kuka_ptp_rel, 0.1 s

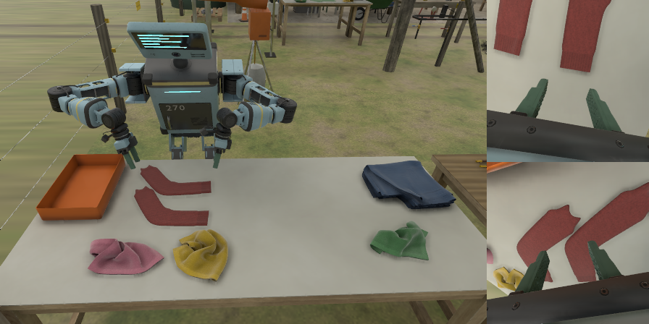R joints 122 56 -97 120 -91 69 -25, 471 -198 145, 18 25 -95, -98 3 -18, 60. L joints 104 48 -76 117 -98 81 -24, 480 154 142, 17 -25 -95, -98 2 -18, 60. Torso joints 411. Base. Camera 1582 189 931, -81 6 -58, 7 100 1

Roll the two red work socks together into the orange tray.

R: PTP_REL {A1 -0.01, A2 0.10, A3 0.00, A4 0.05, A5 0.01, A6 -0.02, A7 -0.05}
L: PTP_REL {A1 0.03, A2 -0.06, A3 -0.01, A4 0.04, A5 -0.03, A6 0.05, A7 0.10}
SET_base({forward -0.1, left -3.4, turn_left -0.02})
